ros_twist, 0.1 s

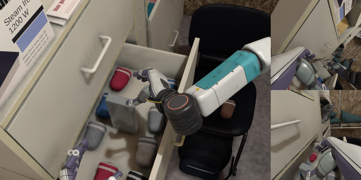R 557 -81 295, 64 36 -67, 56 -82 10, 75, tips 15 3 122, 21 92 122, 4 92 123, -13 92 120, -28 93 103. L 439 122 337, 9 -98 -17, -100 -8 -5, 93, tips 15 10 122, 21 -103 119, 4 -105 123, -13 -106 119, -28 -101 98. Camera 170 184 970, 46 -32 -83, -66 -75 -8

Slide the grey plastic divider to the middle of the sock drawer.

right_twist: {linear: {x: -0.013, y: 0.006, z: 0.006}, angular: {x: 0.00, y: 0.00, z: 0.00}}
right_gripper: {position: 0.075}
right_thumb: {thumb_x: 0.000, thumb_y: 0.000, thumb_z: 0.000}
right_index: {index_x: 0.000, index_y: 0.000, index_z: 0.000}
right_middle: {middle_x: 0.000, middle_y: 0.000, middle_z: 0.000}
right_ring: {ring_x: 0.000, ring_y: 0.000, ring_z: 0.000}
right_little: {little_x: 0.000, little_y: 0.000, little_z: 0.000}
left_twist: {linear: {x: -0.007, y: 0.008, z: 0.001}, angular: {x: 0.00, y: 0.00, z: 0.00}}
left_gripper: {position: 0.093}
left_thumb: {thumb_x: 0.000, thumb_y: 0.000, thumb_z: 0.000}
left_index: {index_x: 0.000, index_y: 0.000, index_z: 0.000}
left_middle: {middle_x: 0.000, middle_y: 0.000, middle_z: 0.000}
left_ring: {ring_x: 0.000, ring_y: 0.000, ring_z: 0.000}
left_little: {little_x: 0.000, little_y: 0.000, little_z: 0.000}
